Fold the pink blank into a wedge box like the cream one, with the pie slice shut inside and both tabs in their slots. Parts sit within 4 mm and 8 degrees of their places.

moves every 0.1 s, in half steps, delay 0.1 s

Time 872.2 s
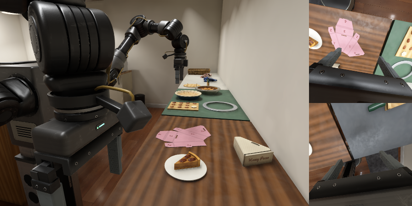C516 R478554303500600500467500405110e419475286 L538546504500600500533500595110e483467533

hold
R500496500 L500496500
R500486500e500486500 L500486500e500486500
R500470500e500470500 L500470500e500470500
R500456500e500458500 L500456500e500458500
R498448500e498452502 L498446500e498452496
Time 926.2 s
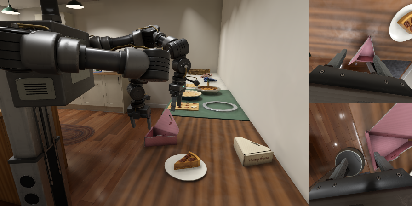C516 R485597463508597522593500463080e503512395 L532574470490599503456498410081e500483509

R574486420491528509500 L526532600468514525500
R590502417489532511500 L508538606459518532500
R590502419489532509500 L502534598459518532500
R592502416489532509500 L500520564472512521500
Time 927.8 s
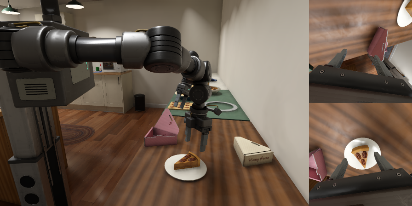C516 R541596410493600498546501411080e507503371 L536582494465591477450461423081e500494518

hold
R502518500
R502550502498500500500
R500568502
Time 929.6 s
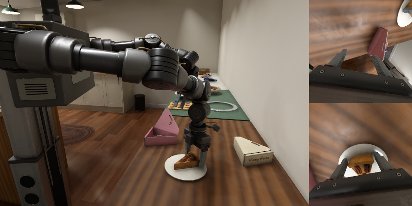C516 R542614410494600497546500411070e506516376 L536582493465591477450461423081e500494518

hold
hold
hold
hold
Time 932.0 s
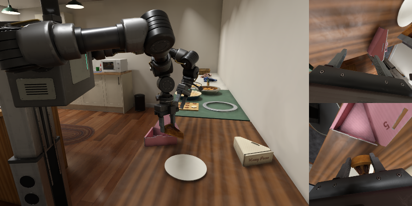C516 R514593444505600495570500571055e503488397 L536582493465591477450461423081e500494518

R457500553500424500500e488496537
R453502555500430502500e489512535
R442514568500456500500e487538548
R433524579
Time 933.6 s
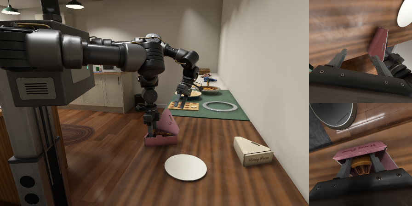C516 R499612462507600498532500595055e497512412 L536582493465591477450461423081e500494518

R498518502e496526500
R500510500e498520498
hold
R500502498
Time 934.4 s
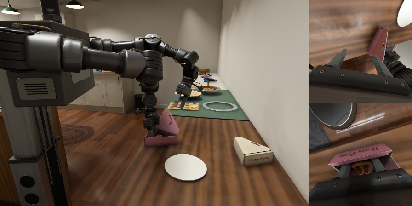C516 R499615462507600498532500595055e497516411 L536582493465591477450461423081e500494518

R500498500
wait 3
R500500498500498500500
R502500496500496500500
hold
R500500498
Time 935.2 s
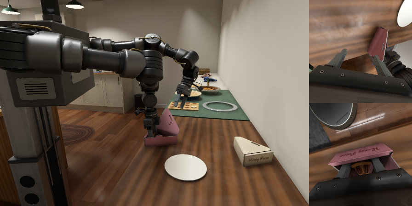C516 R499615462507600498530500595055e497516410 L536582493465591477450461423081e500494518

hold
R500500500
hold
hold
R500500500500500500527
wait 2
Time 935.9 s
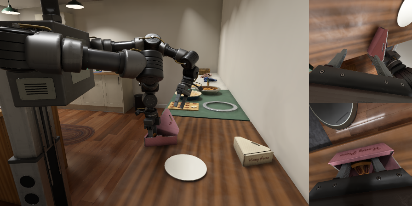C516 R499615461507600498530500595055e497516410 L536582493465591477450461423081e500494518

hold
hold
hold
hold
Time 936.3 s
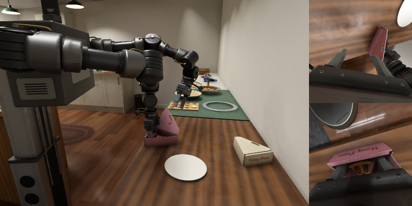C516 R499615461507600498530500595079e497516411 L536582493465591477450461423081e500494518

hold
R498500498500500500490 L496502496
R498498498500500500490 L491506491500498500500
R498496498500500500490 L489510489
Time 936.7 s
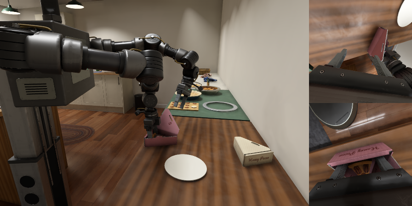C516 R499615461507600498530500595079e497516410 L535582493465591477450461423081e500494519

R500488498 L489508491500498500500
R500464498500500500503 L489508491500498500500
R500438500 L489508489
R500424500 L489510489500496500500
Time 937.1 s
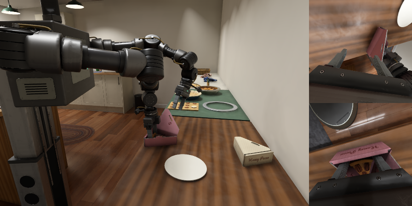C516 R499610461507600498530500595072e499512409 L533584491466591476451461422081e499495522

R498424498502506500500 L489510489
R483450494514532499500 L489510491
R471476489526560497500 L489508489498498500500
R464490483532576499500e520508438 L489508489
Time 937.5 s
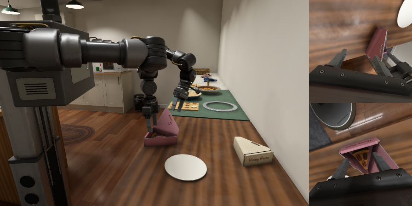C516 R497598461508600503543494590072e502507401 L531586489466591476453461421081e499497524

R464492485534580499500e517500446 L489508489500498500500
R466500497536580496500e509516465 L489508489500496500500
R469510509536580496500e499540486 L489508491
R474514517534582499500e492548505 L493506495
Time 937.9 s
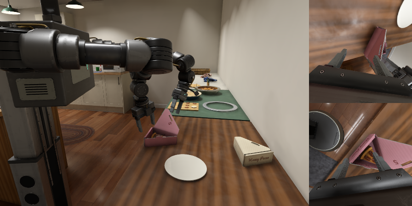C516 R490597459517596521583474549072e504511394 L529588486466591475455461420081e498498526

R475516515534582499500e489528529
R475516513534580497500e483512554 L500500500
R477514510534576497500e477498571
R483508508522550498500e483498554
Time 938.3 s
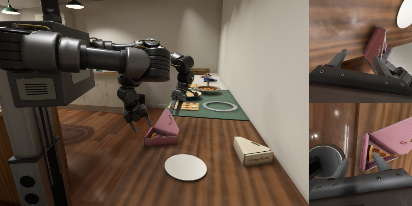C516 R485600462534590529594468490072e501515403 L528589486466591474455461420081e498498527

Re491496527
hold
hold
hold
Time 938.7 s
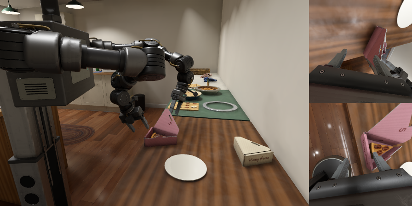C516 R483601462539587530591468474072e499514407 L528588486467591474455461420081e498498527

hold
R508494495486470501500
R519488490472438503500
R527484485466420503500
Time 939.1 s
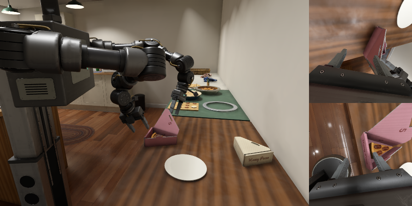C516 R484600462534589529594468488072e502512401 L528588486467591474455461420081e498498527

R527486485466418505500e518452460
R525484485466418505500
R523484490466420503500
R528492499466420503500
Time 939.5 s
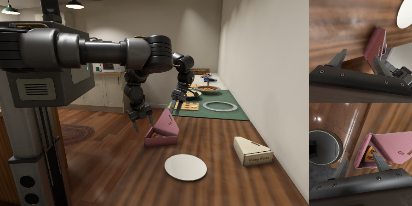C516 R490597459517596521584475548072e504502396 L528589486466591474455461420081e498498527

R535502507466420503500
R537508512466420503500
R535510513468424503500
R523520510478450500500
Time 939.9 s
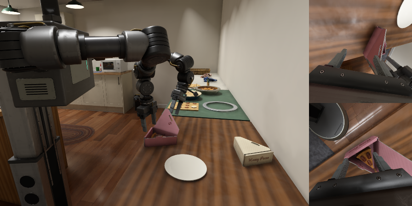C516 R497598460507600503544494590072e500497408 L528588486466591474455461420081e498498527

R506530503492480499500
R500526498
hold
hold
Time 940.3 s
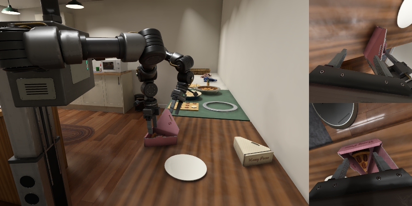C516 R499602461507600498530500595072e498500411 L528588486467591474455461420081e498498527

hold
hold
hold
R500514502e502528500
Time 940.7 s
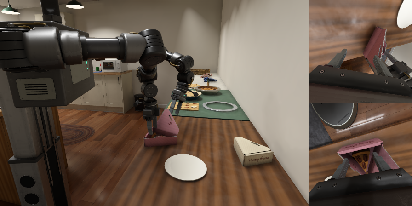C516 R499602461507600498530500595072e498500411 L528588486467591474455461420081e498498527

R502530502500502500500e500544498
R502542502e498552498
R502544502e496548498
R498542500e496548498
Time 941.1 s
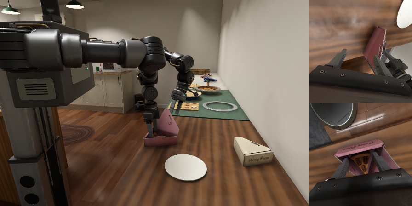C516 R499609461507600498531500595072e498510411 L528588486467591474455461420081e498498527

R498532500e496536496
R500522498e498524496
R500512500
R500506500
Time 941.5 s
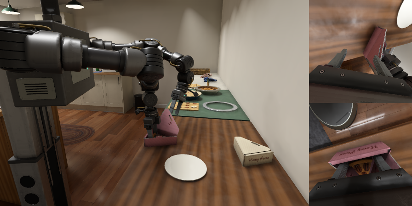C516 R499615461507600498531500595072e497515410 L528589486467591474455461420081e498498527

hold
hold
hold
R500500498500500500482
hold
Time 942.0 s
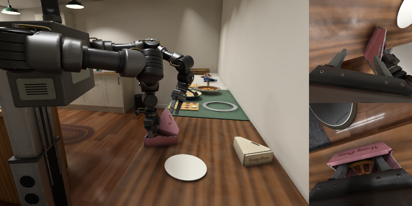C516 R499615461507600498531500595072e497515411 L528588486467591474455461420081e498498527

hold
hold
hold
R498498500
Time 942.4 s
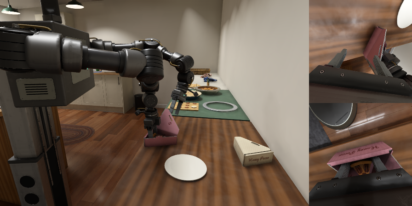C516 R499615461507600498531500595057e497515410 L528588486466591474455461420081e498498527

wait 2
R500500500500500500497
hold
R500498500
R500496500
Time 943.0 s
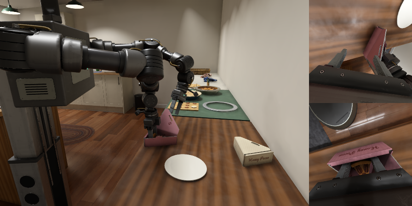C516 R499615461507600498531500595055e497515411 L528588486466591474455461420081e498498527

R498496502
R496498502500498500500
R494500503
R496502500
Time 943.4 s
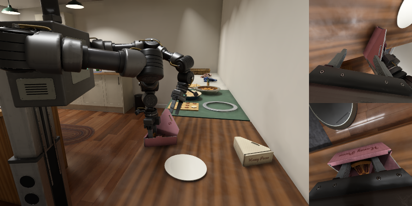C516 R499615462507600498530500595055e497515411 L528588486466591474455461420081e498498527

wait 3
R500500500
R500500500500500500518
hold
hold
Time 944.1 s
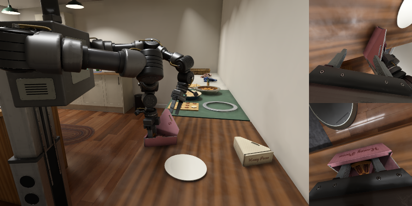C516 R498615462507600498530500595062e497516411 L528588486467591474455461420081e498498527

hold
hold
hold
R500494500
R500486500
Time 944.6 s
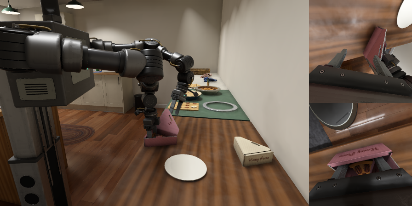C516 R498615462507600498530500595073e497515411 L528588486466591474455461420081e498498527

R500462500
R500438500
R500424500
R498428500502506500500
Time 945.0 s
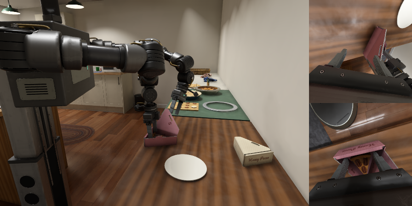C516 R498604462507600498530500595073e499508409 L528588486466591474455461420081e498498527

R483450494514532499500
R471476489526560497500
R464490483532576499500
R464494485534580499500e516526440
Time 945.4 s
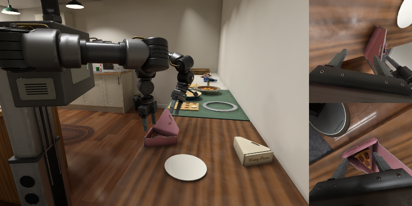C516 R494597460510599510560486578073e503508399 L528589486466591474455461420081e498498527

R465500495536582496500
R469510509534582497500e499520494
R472516517534580499500e493518515
R476516517534580499500
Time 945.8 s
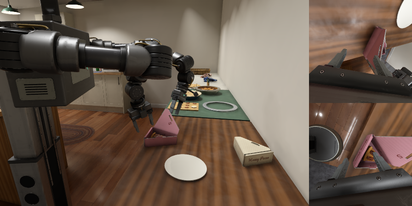C516 R487598461523594525592471528073e503512396 L528588486467591474455461420081e498498527

R475516513534580499500e481516550
R477514508532576497500e475506571
R484508506522550498500e481502552
hold
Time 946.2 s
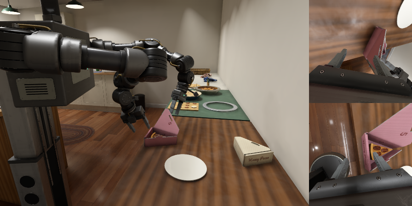C516 R483601463538588530592469475073e499515406 L528589486466591474455461420081e498498527

R500500500502504500500
hold
hold
R501516510
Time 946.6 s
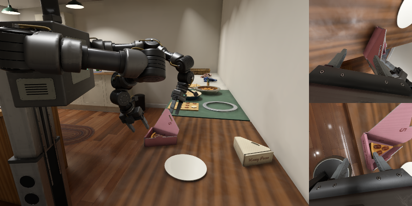C516 R483601463538587530591469473073e499515407 L528588486466591474455461420081e498498527

R502532522498500500500 L496498498
R502532518 L484494483502500500500
R501520506 L471488467502500498500
R500510500 L464484457502500498500
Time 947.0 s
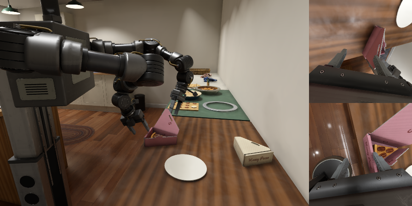C516 R484606466538588529591469474073e498520407 L525587483467591475455462420081e498498528

R500508498 L459484454502500498500
L457496448504500498500
L454512444508500495500
R500504498 L456530444509500493500
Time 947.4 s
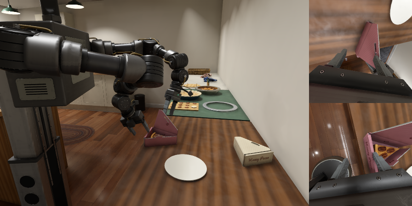C516 R484607466539587529591468474074e498521407 L516587473469593478454465418081e497498529

L463542451511502491500
L472552465513502491500
L482556478513500489500
L493554489515500488500
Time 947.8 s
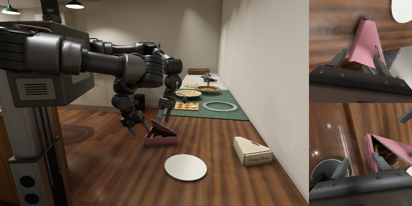C516 R484607466539587529591468474074e498521407 L510596465476596486451476416081e499504523

L500548500515502488500
L504534504513502489500
L502524504509500491500
L502516504506500495500
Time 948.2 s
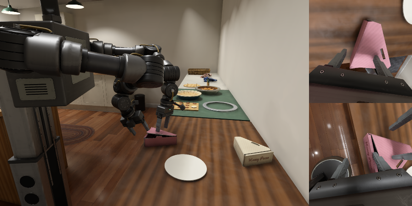C516 R484607466539587529591468474074e498521407 L510604465483598494449486415081e500507518

L502512504
hold
hold
L502502500
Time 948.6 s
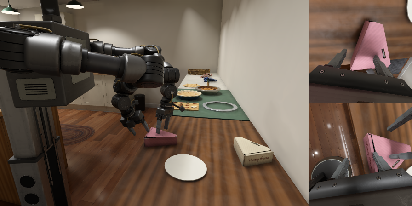C516 R484607466539587529591468474074e498521407 L511605465483598495449487415081e500508517

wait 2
L502506502
L502510502
L502514502
L502514502
L502512502
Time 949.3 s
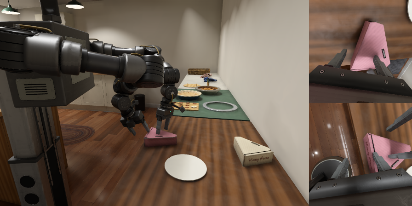C516 R483607466539587529591468474074e498521407 L511606465483598495449487415081e500509517

hold
hold
R500498498 L502500502
R499490494 L502488504
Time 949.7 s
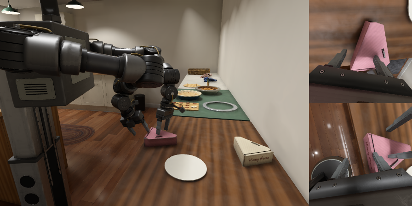C516 R483607466539587529591468474073e498521407 L511606465483598494449486415081e500509517

R499472486 L503466506
R494454477e510454499 L503446510
R489440455e512420501 L506426523
R489438435e512396499 L510418539
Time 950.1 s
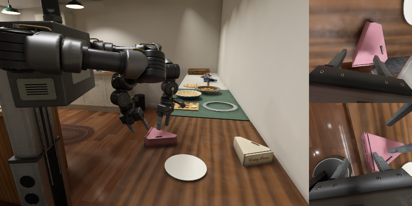C516 R482599460538587530591469474073e500511407 L512596468483598495449487415081e500502521

R490448415e507402489 L515420555
R489460411e508432481 L518432561
R494478438e506466483 L512458543
R498492476e501488494
